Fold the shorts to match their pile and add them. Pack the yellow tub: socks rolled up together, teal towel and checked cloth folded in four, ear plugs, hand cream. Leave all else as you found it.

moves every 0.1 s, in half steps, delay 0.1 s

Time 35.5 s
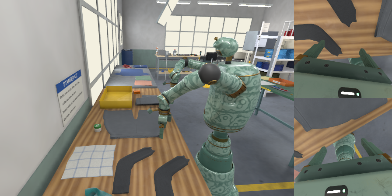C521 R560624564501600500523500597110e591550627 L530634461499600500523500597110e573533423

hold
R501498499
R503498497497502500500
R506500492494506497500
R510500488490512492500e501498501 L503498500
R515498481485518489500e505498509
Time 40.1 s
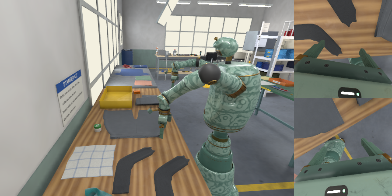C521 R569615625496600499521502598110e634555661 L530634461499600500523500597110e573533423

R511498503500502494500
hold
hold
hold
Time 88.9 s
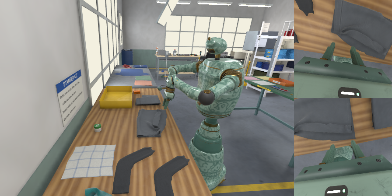C521 R551623611477597498491500600050e574578684 L539622529479598499491500600049e593579472

R503482497502500482500 L504484504501498483500
R504488499502500487500 L503490503502500490500
R503496500500500494500
hold
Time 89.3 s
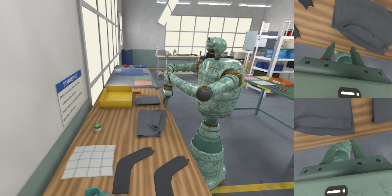C521 R552619611491600499491500600050e572574681 L539619530491600500491499600049e590575475

hold
hold
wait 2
L500502500
hold
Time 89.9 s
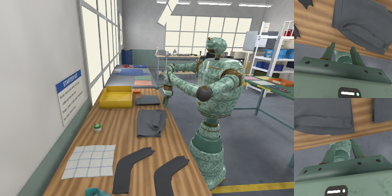C521 R552619611491600499491500600050e572574682 L539619529491600500491499600049e590575474

hold
hold
R475512490500504500506 L481512503499500499507
R450526481500506497513 L461524508499502499514
R440534476500508497500 L453534511500502497500
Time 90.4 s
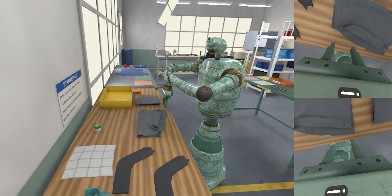C521 R550620610491600499492500600050e571574680 L538620530491600500491500600054e589575476

R443534476499508499508 L454536509500502497508
R446536476499508499500 L457536509
R446540476499508499508 L457538509500502500508
R447544478499510499500 L456544508499502499500
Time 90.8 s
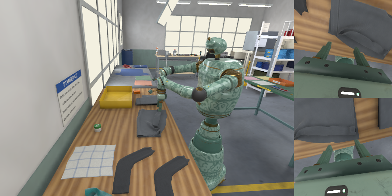C521 R538628605494600500498500600071e568579672 L528628532494600500492500600071e585580484

R449548479500510497509e492536456 L459548508499502499509
R453552481499510499500 L461550508500502500500
R458556481500510500509 L466554507501502499509
R464556484500510500500 L471554504500502497500
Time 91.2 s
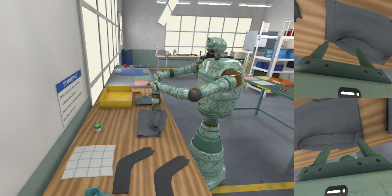C521 R526639600497600500505500600088e566586662 L519639533497600500493500600088e582584495

R469556487499510499508 L476554503499504499508
R478558491499510499500 L480556505
R485558492499510499505 L487556504500502500505
R492558497499508499500 L493554501
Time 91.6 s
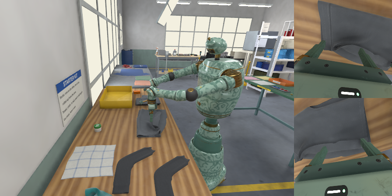C521 R520651597499600500512500599105e566592654 L514651534499600500495500600105e580588507

R496556498500506500500 L494554500500502500500
R499556499 L496554501
R501556499 L497550500
R500556500 L499534499e499488576
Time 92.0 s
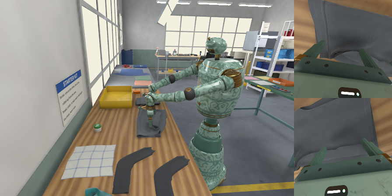C521 R519664597500600500517499599110e567598649 L513664534501600500496500600110e580590518

R500552500 L500512500e501486551
R500530500
R501510499
hold
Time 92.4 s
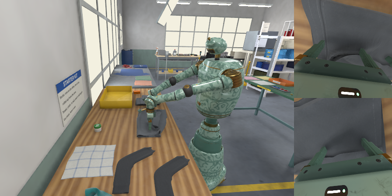C521 R519674597500600500517500599110e569602645 L513668534500600500497500600110e580588528

hold
hold
hold
R508498500 L507504502e503518459
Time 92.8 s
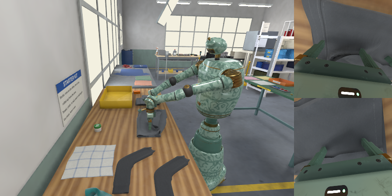C521 R519675597500600500517500599110e569602646 L513668534500600500497500600110e580588528

R515498502 L515506502e509536424
R520498501 L523508501e512534430
R521498502 L520506501e509524451
R521500505499502499500 L520508504
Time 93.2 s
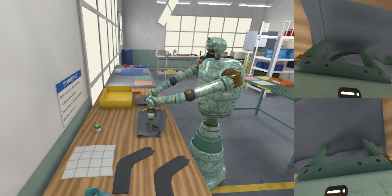C521 R521674597499600500517500599110e570602648 L515669535500600499496501600110e582593517

R522500504 L521508502
R523498501 L521508502
R524498500 L523506501
R524498502 L523508501
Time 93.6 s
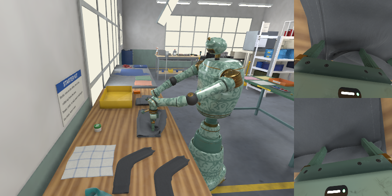C521 R526674598500600500518500598110e571603652 L519671535500600499496501600110e584597509

R522500504 L521508502
R521500502 L520506504
R520498504 L520506504
R520498504 L517506501
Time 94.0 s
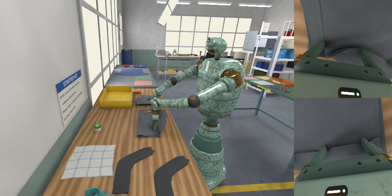C521 R530674598500600500517500598110e572604655 L523673536500600499496501600110e586600505

R517500501 L515506502
R511500501
L504500499
hold
